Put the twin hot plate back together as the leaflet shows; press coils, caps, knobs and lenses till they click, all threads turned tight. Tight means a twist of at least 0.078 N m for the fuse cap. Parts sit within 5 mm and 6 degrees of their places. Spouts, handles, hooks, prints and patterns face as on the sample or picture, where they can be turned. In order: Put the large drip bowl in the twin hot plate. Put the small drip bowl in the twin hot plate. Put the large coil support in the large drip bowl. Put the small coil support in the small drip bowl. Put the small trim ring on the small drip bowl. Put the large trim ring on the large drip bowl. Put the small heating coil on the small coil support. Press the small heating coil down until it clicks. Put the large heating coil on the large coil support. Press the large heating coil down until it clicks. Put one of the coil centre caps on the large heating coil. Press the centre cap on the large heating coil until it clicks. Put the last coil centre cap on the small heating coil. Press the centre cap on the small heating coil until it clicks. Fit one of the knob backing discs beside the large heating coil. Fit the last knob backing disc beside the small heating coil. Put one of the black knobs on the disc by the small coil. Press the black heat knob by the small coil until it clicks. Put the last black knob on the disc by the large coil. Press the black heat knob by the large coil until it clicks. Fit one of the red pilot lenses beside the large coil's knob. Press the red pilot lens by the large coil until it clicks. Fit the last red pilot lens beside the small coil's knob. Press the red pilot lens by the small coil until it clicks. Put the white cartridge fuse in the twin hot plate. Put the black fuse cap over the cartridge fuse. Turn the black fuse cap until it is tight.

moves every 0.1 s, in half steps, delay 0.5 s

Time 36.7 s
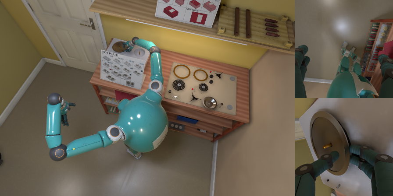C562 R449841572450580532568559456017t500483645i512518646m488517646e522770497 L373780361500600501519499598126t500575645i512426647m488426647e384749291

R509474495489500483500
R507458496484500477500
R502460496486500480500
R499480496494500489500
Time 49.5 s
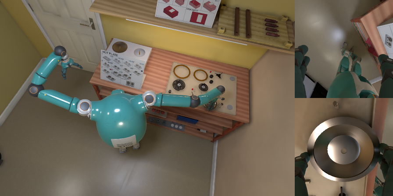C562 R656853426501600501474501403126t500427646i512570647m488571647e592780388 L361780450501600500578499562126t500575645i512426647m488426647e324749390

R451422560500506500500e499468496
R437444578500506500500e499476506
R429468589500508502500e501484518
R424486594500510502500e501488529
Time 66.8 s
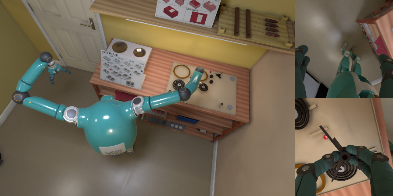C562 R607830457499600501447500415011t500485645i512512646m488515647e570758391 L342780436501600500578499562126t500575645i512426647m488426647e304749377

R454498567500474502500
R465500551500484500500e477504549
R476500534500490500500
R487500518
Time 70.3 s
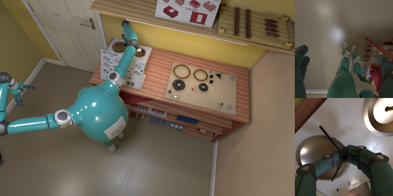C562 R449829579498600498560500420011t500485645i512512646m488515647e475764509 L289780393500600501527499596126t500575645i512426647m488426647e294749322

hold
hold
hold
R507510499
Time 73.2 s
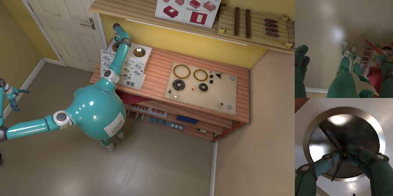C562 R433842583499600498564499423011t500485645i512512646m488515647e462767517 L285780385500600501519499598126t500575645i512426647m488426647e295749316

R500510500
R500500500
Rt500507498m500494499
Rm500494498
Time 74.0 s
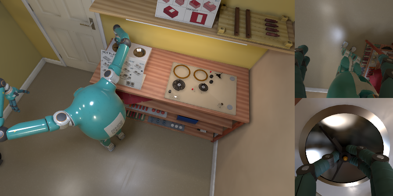C562 R433846583499600498564499423011t500485645i512512646m488515646e461769517 L285780385500600501519499598126t500575645i512426647m488426647e295749316

R502500499t500502499i500499499m500498499
R502498499t500499500i500501500m500501500
Rt500498500i500502500m500502500
Rt500497500i500503500m500503500
Rt500496500i500504500m500504500
Rt500493500i500508500m500507500
Rm500505500
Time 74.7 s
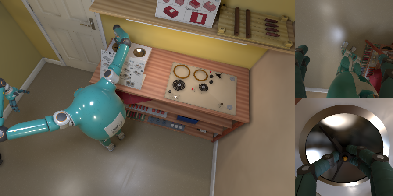C562 R433846583499600498564499423012t500485645i512513646m488515647e461769517 L285780385500600501519499598126t500575645i512426647m488426647e295749316

hold
R500498500i500503500
R500484500t500497500i500504500m500503500
R500464500t500497500
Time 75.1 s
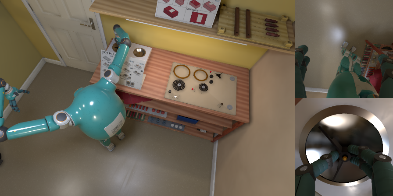C562 R433845583499600498564499423019t500481646i512516646m488519647e461768517 L285780385500600501519499598126t500575645i512426647m488426647e295749316

R516444497
R539434491500504500500
R573450484500510500500i500501500
R602476479500514500500
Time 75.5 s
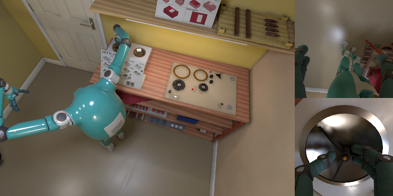C562 R433845583499600498564499423029t500476646i512522646m488523647e461768517 L285780385500600501519499598126t500575645i512426647m488426647e295749316

R617494476500518500500
R620500476500522500500
R620500476500524500500
R619498475502524499500
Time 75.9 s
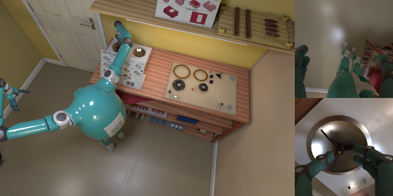C562 R439833582499600499563499422035t500474646i512525646m488525647e466765515 L285780385500600501519499598126t500575645i512426647m488426647e295749316

R616498477502522499500
R609500478502520499500
R596500481502516499500
R580500484500512500500
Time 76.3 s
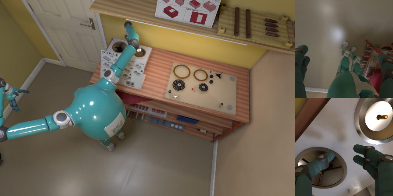C562 R464831577499600499550500414035t500473646i512526646m488525647e479761507 L285780385500600501519499598126t500575645i512426647m488426647e295749316

R559500487500508500500
R542500491
R525500495499502498500
hold
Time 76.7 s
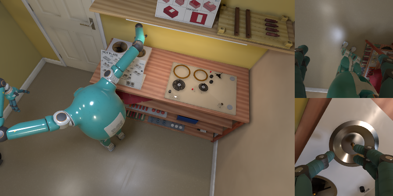C562 R488831573500600500536501407035t500473646i512526646m488525647e487758500 L285780385500600501519499598126t500575645i512426647m488426647e295749316

hold
hold
hold
hold
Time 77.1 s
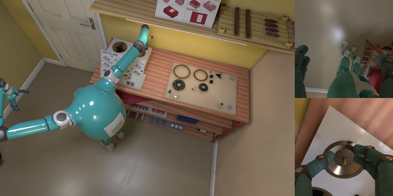C562 R500831570499600500531501405035t500473646i512526646m488525647e489758498 L285780385500600501519499598126t500575645i512426647m488426647e295749316

B498499500
B493496499
B487492497
B480488496
B474485495
B469482494
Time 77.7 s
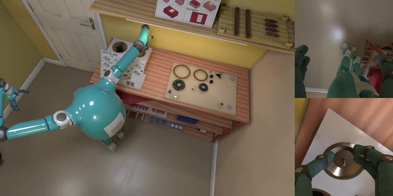C562 R501831570500600500531500405035t500473646i512526646m488525647e488758498 L285780385500600501519499598126t500575645i512426647m488426647e295749316

B464480493
B459477493
B455474492
B451471491
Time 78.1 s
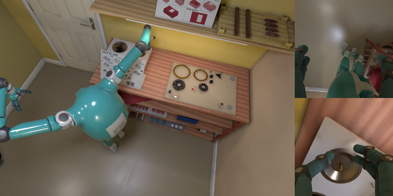C562 R508831569500600500530500405035t500473646i512526646m488525647e495758497 L290780385501600501520499598126t500575645i512426647m488426647e300749316

B447469490
B444468489
B442467489
B440466488
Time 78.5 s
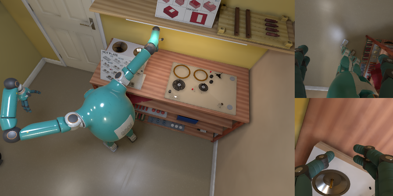C562 R528831564500600500528500404035t500473646i512526646m488525647e514758492 L307780385501600501522499598126t500575645i512426647m488426647e316749315

B438465488
B437464488
B436464488
B437464488
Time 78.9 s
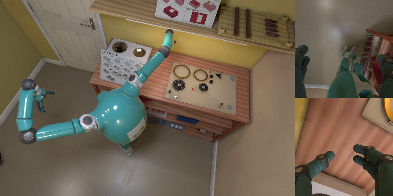C562 R560831556500600500525500403035t500473646i512526646m488525647e543758484 L333780383500600501525499597126t500575645i512426647m488426647e340749313

B438465489
B440466489
B443467489
B445468489
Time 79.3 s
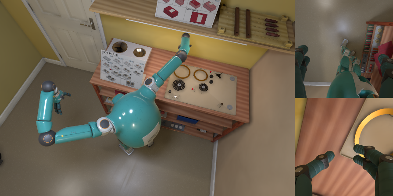C562 R596831545500600500522500402035t500473646i512526646m488525647e577758474 L364780381500600501528499596126t500575645i512426647m488426647e367749310

B448470490
B452472491
B456474492
B460477493
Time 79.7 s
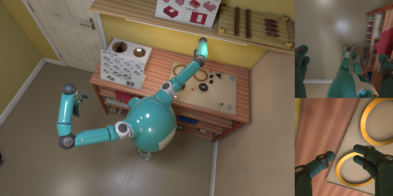C562 R632831533500600500519500402035t500473646i512526646m488525647e610758463 L394780377500600501532499595126t500575645i512426647m488426647e395749306

B465480493
B471483494
B477487496
B482490497
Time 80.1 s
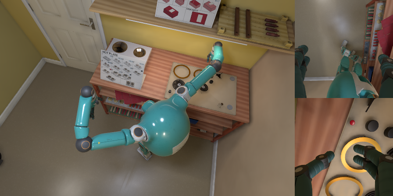C562 R663832521500600500516500401035t500473646i512526646m488525647e639758452 L420780373500600501535499594126t500575645i512426647m488426647e419749303

B488493498
B494496499
hold
hold
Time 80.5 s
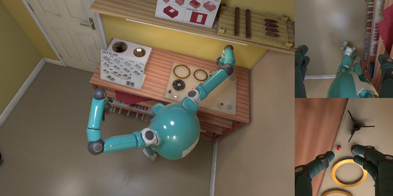C562 R683831513500600500513500401035t500473646i512526646m488525647e658758444 L438780369500600501537499593126t500575645i512426647m488426647e435749299

hold
hold
hold
hold
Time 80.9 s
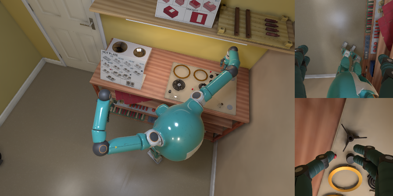C562 R690831510500600500513500401035t500473646i512526646m488525647e664758442 L444780368500600501537499593126t500575645i512426647m488426647e441749298

hold
R500502500
R504520493
R507538488
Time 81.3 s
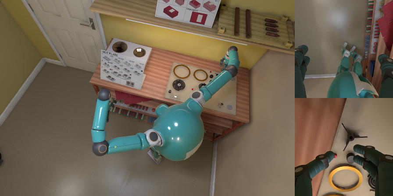C562 R690831511500600500513500401035t500473646i512526646m488525647e664758442 L443780368500600501537499593126t500575645i512426647m488426647e440749298

R509546486
R509548486
R507548485501500498500
R509546486
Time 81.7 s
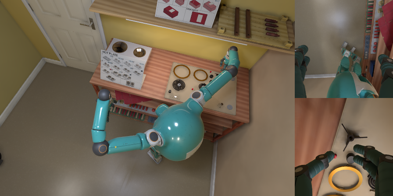C562 R690832510500600500513500401035t500473646i512526646m488525647e664758442 L443780368500600501537499593126t500575645i512426647m488426647e441749298

R505540491
R501536498
R500530500
R500524500
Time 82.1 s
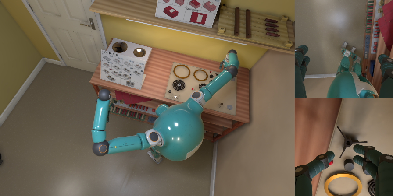C562 R691841508500600500513500401035t500473646i512526646m488525647e664759442 L443780368500600501537499593126t500575645i512426647m488426647e441749298

R500516500
R500512500
hold
hold
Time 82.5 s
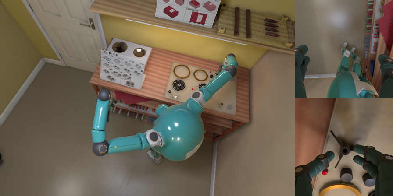C562 R692850506500600500513500401035t500473646i512526646m488525647e664760444 L443780368500600501537499593126t500575645i512426647m488426647e441749298

hold
R502502501t500509500i500492500m500491500
R502504501t500512500i500488500m500487500
Rt500512500i500488500
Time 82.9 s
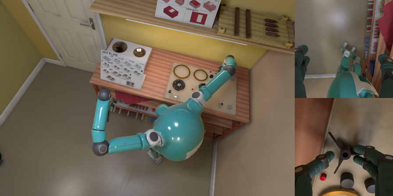C562 R692854506500600500512500401035t500473646i512526646m488525647e663762446 L443780368500600501537499593126t500575645i512426647m488426647e441749298

R500502500t500503499i500498499m500497499
Rt500506498i500496499m500495498
Rt500507497i500496498m500494497
hold
